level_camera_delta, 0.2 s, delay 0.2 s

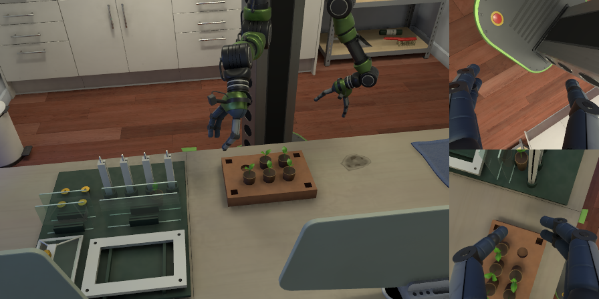R -34 717 935, -39 90 -20, -47 0 88, 50, tips 0 -34 146, 12 32 147, -12 33 146. L 474 1078 1642, -31 94 13, -86 -34 38, 126, tips 0 75 145, 12 -74 147, -12 -74 147. Base. Camera 1640, -2 63 78, 100 3 0

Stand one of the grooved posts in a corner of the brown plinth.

R386486478491516520499t500500500i500500500m500500500 L500500500 B500500500
